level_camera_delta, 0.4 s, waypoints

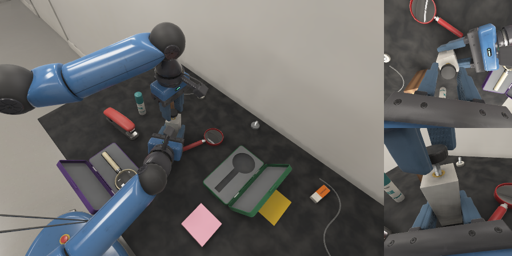R -41 583 409, 20 34 92, 98 0 -21, 44. L -43 489 405, 0 100 0, -67 0 -74, 38. Base. Camera 619, 2 82 58, 100 -3 0

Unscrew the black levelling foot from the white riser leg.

R500501500500500500490 L500500500500604500500 B500500500
